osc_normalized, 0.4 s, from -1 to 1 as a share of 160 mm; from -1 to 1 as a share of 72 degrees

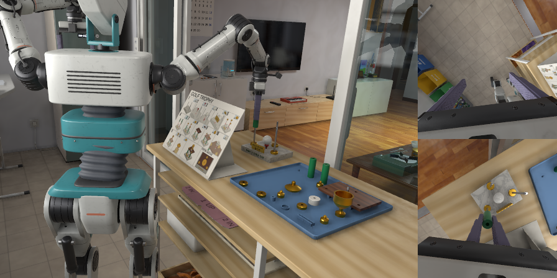R 382 -610 167, 0 0 -100, -99 12 0, 25. L 476 223 382, 0 0 -100, 0 -100 0, 128. Base. Camera -1176 -315 567, 95 -5 -32, -4 -100 5

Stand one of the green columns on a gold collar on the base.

[0.000, 0.001, -0.379, 0.000, 0.000, 0.000, 0.71, 0.000, 0.000, 0.000, 0.000, 0.000, 0.000, -1.00, 0.000, 0.000, 0.000]
